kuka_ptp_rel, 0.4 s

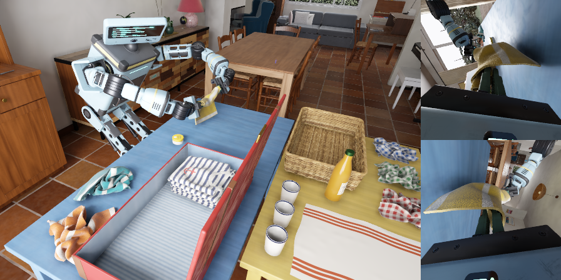R joints 136 30 -125 66 18 59 138, 648 -81 132, 0 97 -25, -42 23 88, 7. L joints 135 32 -124 64 16 63 139, 649 112 131, -1 -97 -25, 42 23 -88, 5. Torso joints 288. Base. Camera 1235 -1241 740, -34 77 -54, 90 43 4

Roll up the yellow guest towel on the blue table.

R: PTP_REL {A1 1.27, A2 6.09, A3 0.91, A4 12.66, A5 4.23, A6 -11.21, A7 1.77}
R: GRIP(5.3)
L: PTP_REL {A1 2.00, A2 6.54, A3 0.09, A4 13.13, A5 3.49, A6 -11.07, A7 2.68}
L: GRIP(3.9)
